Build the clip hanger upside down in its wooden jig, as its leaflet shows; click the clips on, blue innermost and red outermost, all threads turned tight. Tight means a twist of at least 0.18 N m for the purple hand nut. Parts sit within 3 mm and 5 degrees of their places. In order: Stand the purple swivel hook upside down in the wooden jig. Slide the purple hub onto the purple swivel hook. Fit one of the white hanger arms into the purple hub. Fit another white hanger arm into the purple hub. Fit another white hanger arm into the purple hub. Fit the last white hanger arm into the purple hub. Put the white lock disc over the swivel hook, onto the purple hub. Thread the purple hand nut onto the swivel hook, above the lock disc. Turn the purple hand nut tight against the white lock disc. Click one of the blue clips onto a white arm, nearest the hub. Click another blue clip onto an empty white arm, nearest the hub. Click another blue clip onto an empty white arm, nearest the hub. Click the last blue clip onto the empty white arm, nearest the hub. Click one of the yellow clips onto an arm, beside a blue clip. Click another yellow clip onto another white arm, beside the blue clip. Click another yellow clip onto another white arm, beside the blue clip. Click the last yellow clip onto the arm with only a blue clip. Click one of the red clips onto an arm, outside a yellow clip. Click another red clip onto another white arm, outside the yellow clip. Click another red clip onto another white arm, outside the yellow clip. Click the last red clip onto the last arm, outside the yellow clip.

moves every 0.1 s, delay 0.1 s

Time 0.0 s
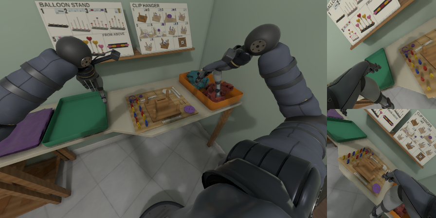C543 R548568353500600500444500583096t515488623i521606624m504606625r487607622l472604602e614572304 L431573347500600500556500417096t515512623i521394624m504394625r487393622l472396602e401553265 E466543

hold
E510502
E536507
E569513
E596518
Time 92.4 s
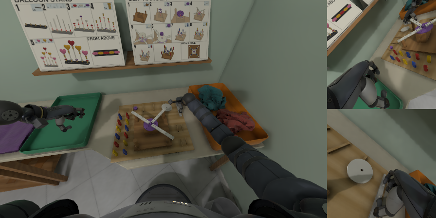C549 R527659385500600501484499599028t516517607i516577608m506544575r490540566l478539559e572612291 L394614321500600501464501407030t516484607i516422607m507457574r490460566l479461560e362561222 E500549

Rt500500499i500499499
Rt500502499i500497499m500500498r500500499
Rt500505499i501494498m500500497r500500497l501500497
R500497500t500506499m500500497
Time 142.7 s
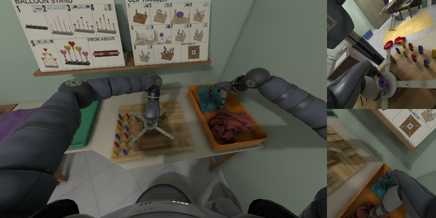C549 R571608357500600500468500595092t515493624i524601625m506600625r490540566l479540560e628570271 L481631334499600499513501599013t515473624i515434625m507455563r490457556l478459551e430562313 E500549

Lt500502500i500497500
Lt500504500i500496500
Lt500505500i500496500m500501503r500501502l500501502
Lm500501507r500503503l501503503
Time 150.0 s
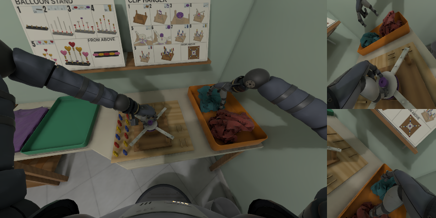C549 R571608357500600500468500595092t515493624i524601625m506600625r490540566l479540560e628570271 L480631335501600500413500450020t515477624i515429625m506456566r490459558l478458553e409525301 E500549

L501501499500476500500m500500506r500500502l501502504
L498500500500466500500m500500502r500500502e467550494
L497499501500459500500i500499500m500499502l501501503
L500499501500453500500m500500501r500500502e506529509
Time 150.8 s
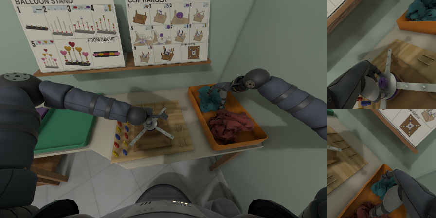C549 R571608357500600500468500595092t515493624i524601625m506600625r490540566l479540560e628570271 L480631335502600500506500400020t515478624i515428625m506457574r490460565l478461560e404550305 E500549

L501500499500451501500e544509518
L502500499500450501500e542509514
L502501500500450501500
L501500500499453501500e532508507
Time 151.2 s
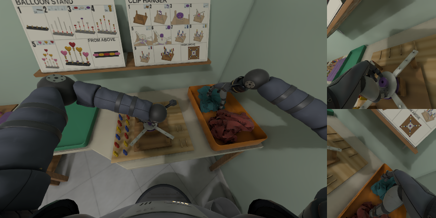C549 R571609357500600500468500595092t515493624i524601625m506600625r490540566l479540560e628570271 L480631335501600501565500424020t515478624i515428625m506457574r490460566l478461560e421556312 E500549

L500500499499470501500e524496505
L500499499500489501500
L500500499
hold
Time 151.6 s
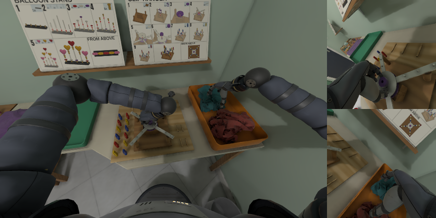C549 R571607357500600500468500595092t515493624i524601625m506600625r490540566l479540560e628570271 L481630334500600501592501461020t515478624i515428625m506457574r490460566l478461560e430556314 E500549

Lt500497500i499503500
Lt500496500i499504500
Lt501496500i500505500
Lt500496500i500505500
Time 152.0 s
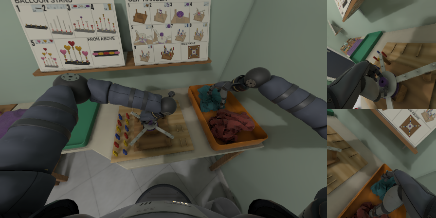C549 R571607357500600500468500595092t515493624i524601625m506600625r490540566l479540560e628570271 L481630334499600501592501461016t515475624i515430625m506457574r490460566l478461560e430556314 E500549

Lt500496500i500501500
Lt500497499i500504499
Lt501493498i502509498m500500497r500500497l501500498
Lt501491498i502512497
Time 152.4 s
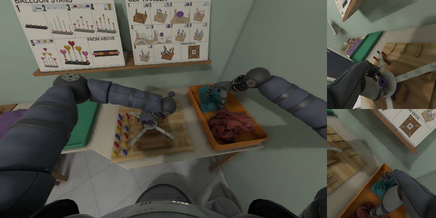C549 R571607357500600500468500595092t515493624i524601625m506600625r490540566l479540560e628570271 L481630334499600501592501461014t515473624i515431625m506457574r490460566l478461560e430556314 E500549

L500500500500502500500t501490497m500500497r500500497l501500497
L500500500500518499500t501489497i501512497m500500497r500500497l501500497
L500500500500538499500t501488497m500500497
L499500500500547500500m500500497r500500497l500500498e474480494
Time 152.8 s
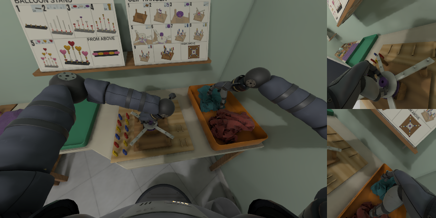C549 R571607357499600500468500595092t515493624i524601625m506600625r490540566l479540560e628570271 L481630334500600501583500444013t515473624i515433625m507456570r490460562l479461556e428555313 E500549

L499500500500549500500i502513497m500500497r500500497l500500498
L500500500500549500500m500500497l500500498e464483488
L500500500500549500500t500488497i502512497m500500497r500499497l500499498
L500500500500549499500m500500497l500499498e463485482
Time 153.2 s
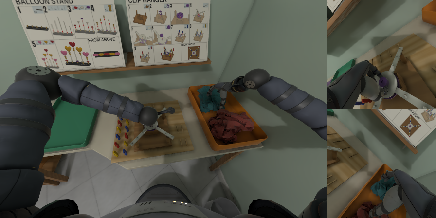C549 R571608357499600500468500595092t515493624i524601625m506600625r490540566l479540560e628570271 L481632335500600500523500403013t516473624i515433625m507456566r490460559l479461553e416549310 E500549

L499500500500548499500
L500500500500548499500e466494480
L500501500500547500500m500499499r500498499l500499499
L500501500499544500500
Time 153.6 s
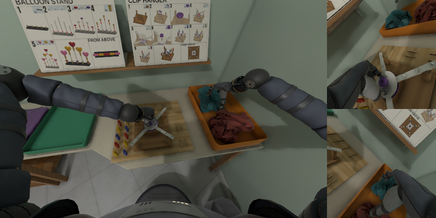C549 R571608357499600500468500595092t515493624i524601625m506600625r490540566l479540560e628570271 L481632335500600500452500412013t516472624i515433625m507456563r490459557l478460552e400544302 E500549

L500501499499540499500
L501501500499533499500e529457504
L500500501500518499500
hold
